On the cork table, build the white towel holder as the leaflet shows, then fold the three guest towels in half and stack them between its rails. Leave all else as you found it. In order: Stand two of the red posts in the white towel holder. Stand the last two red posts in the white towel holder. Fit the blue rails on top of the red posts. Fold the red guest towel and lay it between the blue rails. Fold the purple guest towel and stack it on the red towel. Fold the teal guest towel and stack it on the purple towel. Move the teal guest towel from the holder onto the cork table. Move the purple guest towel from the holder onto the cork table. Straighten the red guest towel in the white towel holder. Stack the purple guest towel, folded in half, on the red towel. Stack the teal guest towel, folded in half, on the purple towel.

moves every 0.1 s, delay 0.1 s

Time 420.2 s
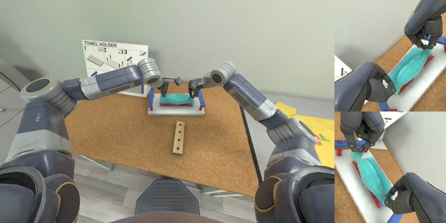C552 R535611363500600500456500590000t515540624i516556625m507545563r490543556l478542551e602585290 L496606360500600501471501404000t516458623i516443625m507455563r490457556l478458551e412559310 E500552

R499516474500498500500e506512482 L500516470499497500500e497507498
R499512480499498500500 L500512477e499503499
R499507489 L500506487500499500500
R500502496
hold
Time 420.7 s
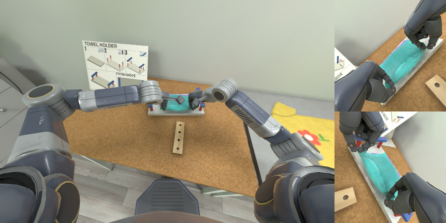C552 R535620351500600500453500588000t515540624i516556625m507545563r490543556l478542551e605593281 L495615346500600500476500403000t516458623i516443625m507455563r490457556l478458551e410563309 E500552

hold
hold
hold
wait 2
R499497507501502500500 L499500509500502500500
R498494516501504500500 L500500520500504500500
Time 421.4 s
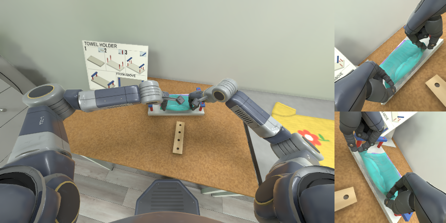C552 R535620351500600500453500588000t515540624i516556625m507545563r490543556l478542551e605593281 L495614346500600500476500403000t516458623i516443625m507455563r490457556l478458551e410563309 E500552

R498492524500506500500 L500500529500505500500
R498492528500507500500 L500499534500506500500e505498503
R498493529500507500500 L499499536500506500500
R498494529500506500500 L500499536501506500500
R499497529501504500500e487489518 L501500536501507500500
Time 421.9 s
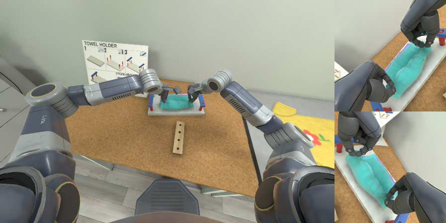C552 R534616364500600500462500593000t515540624i516556625m507545563r490543556l478542551e600588290 L496614362500600499467499406000t516458623i516443625m507455563r490457556l478458551e412563310 E500552

R499500529501502500500e488490516 L500500536501506499500
R500504528e487493514 L499502535500504499500
R500506525 L499504533500501500500
R500509519 L500506532
R500512511 L500509529
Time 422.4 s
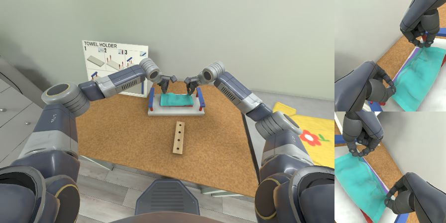C552 R534617380500600500466500594000t515540624i516556625m507545563r490543556l478542551e594584298 L496616382500600499459499409000t516458623i516443625m507455563r490457556l478458551e420565313 E500552

R499515500 L500515515
R499517490 L500519499e501507499
R500515487 L499520490
R500513487 L499518488
R500511489 L500516488
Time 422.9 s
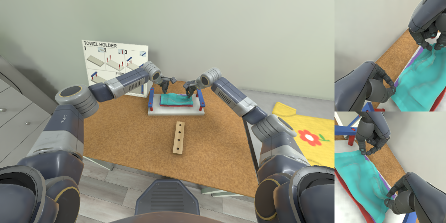C552 R534625380500600500466500594000t515540624i516556625m507545563r490543556l478542551e593589296 L496624388500600500459500409000t516458623i516443625m507455563r490457556l478458551e424569314 E500552

R500510491 L500512490
R499505495 L500505494
R499501498 L499501497
hold
hold
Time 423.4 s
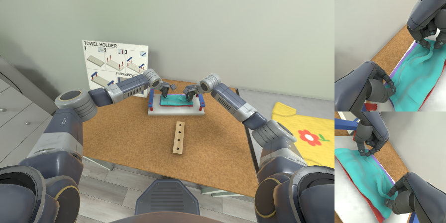C552 R534630377500600500466500594000t515540624i516556625m507545563r490543556l478542551e594592293 L496630385500600500459500409000t516458623i516443625m507455563r490457556l478458551e422572313 E500552

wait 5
R499500501499500499500t500504498i501495498m500500501r500500501 L501500500499500501500t500498499i501503498m500500501r500500501
R499501503497500498500t500490501i500509501m500500502r500499502l501498502 L501501502497500501500t499512502i499490501m500499503r500502504l501500501
R500501504496500499500t500473501i499525501m499499506r500498507l500499504 L501501502497500501500t499529502i499476501m500503507r500502507l501501504
R500501504496500499500t500469500i499530500m499499510r500498508l500498505 L499501501497500501500t499533501i499472501m500502509r500502508l501502505
R500500503497500498500i499526498e495491508 L499500500497500502500t500526499i500476499
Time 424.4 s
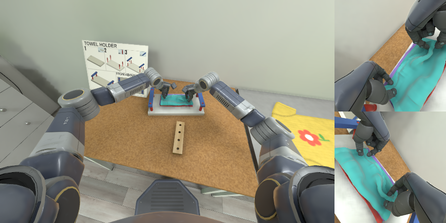C552 R534630378501600496466504594009t515530625i516565626m507545565r490541559l479540553e592590296 L496630386499600496459496409009t515469625i515434626m507455566r490459559l478459552e425571314 E500552

R501500503497500498500t500488499i500518498m500500505r500500504l500500502 L499499500497500502500t500517498i500483498m500499505r500501503
R501499503t500496500i500511499m500500502l500500502 L498499500t500508498i500489498r500500502l500500502
R501499502i500506499 L498499500499500500500t500501500i500499500
R501499502i500502500l500500502 L498499499t500497501i500505501r500500501l500501503
R501499502i500499500 L498499499t500492501i500511501m500500499r500500499l501500501
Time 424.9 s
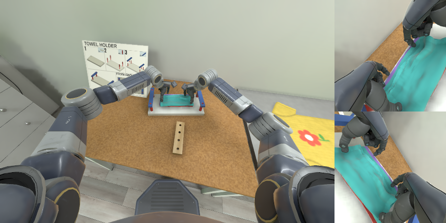C552 R535631380503600492466509594047t515507624i515594624m506544574r490540566l478539558e590588298 L496631386497600492459491409050t515496623i515407624m507456575r490460566l478460557e427571314 E500552

R501499502t500504500i500493501l501500501 L498499499t500488500i500513501m500500497r500500497l501500498
R501499502t500508500i500487502m500500498r500500498l501500499 Lt501487499i501512500
R501499503t500512499i500484501m500500497r500500497l501500497 L499499499i500508500m500500497r500500497
R501499503m500500497 L498499499t500495500i500506500m500500497r500500497l500500498
R501499502m500500497r500500497l501500498 Lm500500497l500500498
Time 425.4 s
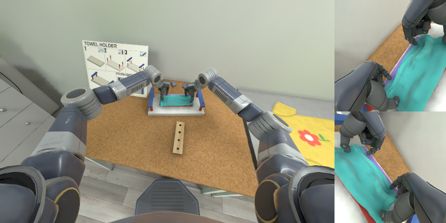C552 R535630382503600492466509594034t515514624i515582626m506544572r490540565l479540558e590587299 L495630386497600492459491409027t516482624i516423625m507456571r490460563l479461556e427571314 E500552

R500498501t500504500i500496499m500500497r500500497l500500498 L498498499t500498500m500500497r500499498l500499498
R500492500m500500497 L498492499t500498500i500502500l500499500
R500485500i500498500r500501498l500501499 L499485499m500500501r500499501l500500501
R500480499t500489501i500510501m500500506r500500502l500500502 L500480499t500509501i500492500m499500506r500500504l500501504
R499478499t500486501i500512501m500500506 L500478499t500514501i500486500l500500503
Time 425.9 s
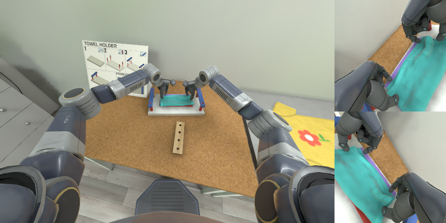C552 R536627383503600492466509594023t515521624i515574625m506544568r490540561l479540555e589586300 L494627386497600492459491409022t515478624i515427626m507456568r490459561l479460555e426570314 E500552

R499480499t500488500 L499479499t500513500m500500504l500500503e502488503
R499483499r500500502l500500502 L499483499r500500502
R500490498r500500502 L500491499
Rr500500502l500500502 Lr500501501
Rr500500502 Lr500501501l501501501
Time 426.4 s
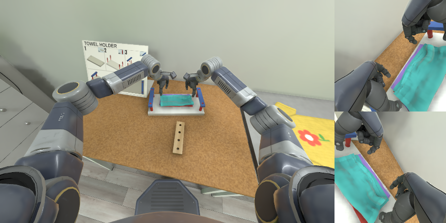C552 R536618383503600492466509594042t515508624i515586626m506544574r490540564l478540558e590582302 L494618386497600492459491409043t515493624i515414626m506456574r490459565l478460559e425565315 E500552

hold
hold
R500501497498498499500l501499501
R501503494495496498500e497493505
R502504490492494497500
R503506488490493496500
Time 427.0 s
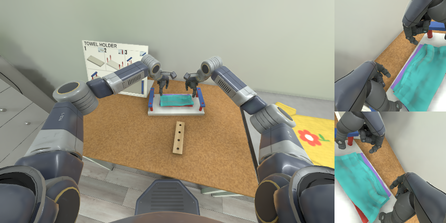C552 R536619382505599488464512592043t515507624i515586626m506544574r490540566l479539560e590580302 L494618386497600492459491409043t515493624i515414626m506456574r490460566l479461560e425565315 E500552

R502506490491493496500
R501506493493494496500
R501509495
R501512497
R500513498
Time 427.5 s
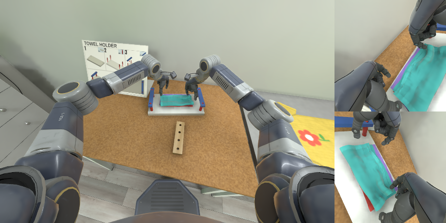C552 R538623377513596476455527585043t515507624i515586626m506544574r490540566l479539560e587578304 L495618386497600492459491409043t515493624i515414626m506456574r490460566l479461560e426565315 E500552

R500512499
R500507505
R500502511
R500500513 L499499499
R500499512
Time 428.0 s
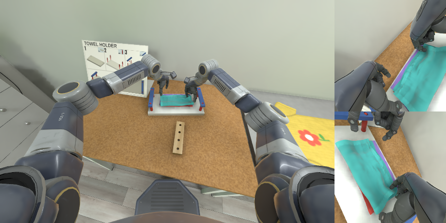C552 R538628380513596476455527585043t515507624i515586626m506544574r490540566l479539560e585580305 L494618386497600492459491409043t515493624i515414626m506456574r490460566l479461560e425565315 E500552

R500492507i499501499
R500485502
R500479499e500487504
R499475498
R500478498
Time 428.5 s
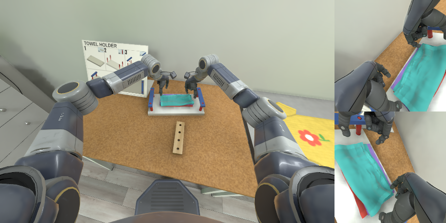C552 R538623383513596476455527585043t515507624i515586625m506544574r490540566l479539560e583576307 L494618386497600492459491409043t515493624i515414626m506456574r490460566l479461560e425565315 E500552

R499484498
R500491499
hold
hold
hold
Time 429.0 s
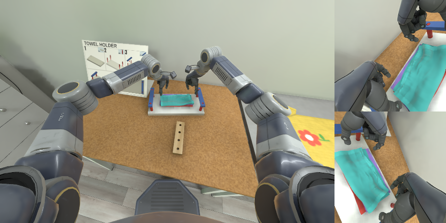C552 R538615383513596476455527585043t515507624i515586625m506544574r490540566l479539560e583573308 L494618386497600492459491409043t515493624i515414626m506456574r490460566l479461560e425565315 E500552

R501490497502504501500 L499490497501498500500
R502481495505508502500 L497479495502496500500
R504473488506509502500 L496471489502495499500
R504470479506509502500 L497468480502495499500e486482496
R503474470506508502500e525496485 L497471469502494499500e482481493
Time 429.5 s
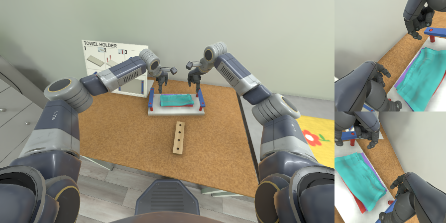C552 R539607380508598482464520591043t515507624i515586625m506544574r490540566l479539560e588572305 L493609383498600494465494407043t515493624i515414626m506456574r490460566l479461560e423561314 E500552

R503480462505506502500e526501482 L496478459501493500500e479485493
R503485457505506502500e524507479 L496483454501493500500e481488490
R503488455505506502500e522509479 L497486452501493500500e482489492
R503489455505506501500e520507479 L497487453502493499500e487489492
R503490459505506501500e516507481 L497488456502494499500e490490493
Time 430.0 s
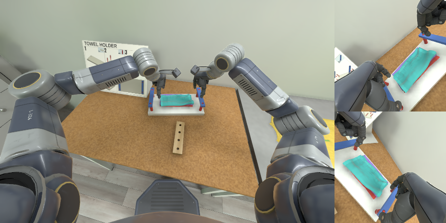C552 R541597359503600492476508597043t515507624i515586625m506544574r490540566l479539560e602574295 L492598361499600498477498403043t515493624i515414626m506456574r490460566l479461560e412552310 E500552

R503493468505505502500e512507484 L497490465501496500500
R503495478505504502500e509506487 L497493476500498500500
R501498488 L498496488500499500500
R500499496500501500500
hold
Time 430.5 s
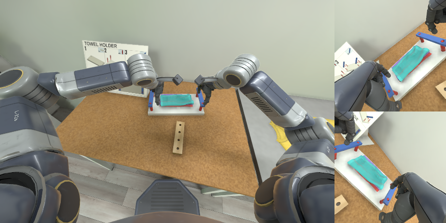C552 R542595347500600500483500599043t515507624i515586625m506544574r490540566l479539560e608577287 L490594348500600500482500402043t515493624i515414626m506456574r490460566l479461560e407549307 E500552

hold
hold
hold
hold
hold
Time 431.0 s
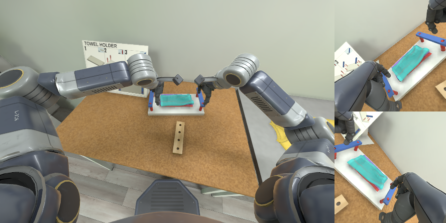C552 R542595347500600500484500599043t515507624i515586625m506544574r490540566l479539560e608577287 L490594348500600500482500402043t515493624i515414626m506456574r490460566l479461560e408549307 E500552

hold
hold
hold
hold
hold
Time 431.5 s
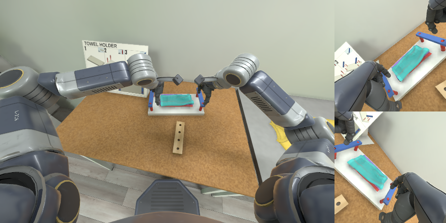C552 R542595347500600500484500599043t515507624i515586625m506544574r490540566l479539560e608577287 L490594348500600500482500402043t515493624i515414626m506456574r490460566l479461560e408549307 E500552

done
